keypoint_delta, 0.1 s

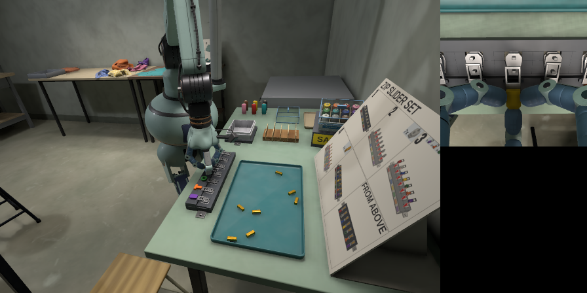R -73 398 590, 0 100 0, -73 0 -69, 15, tips 0 -16 132, 14 8 132, -12 6 132. Base. Camera 433, -4 48 88, 100 8 0

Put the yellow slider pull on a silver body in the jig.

R500502499489500492510500512t500501499i498497498m501500500 B500500500
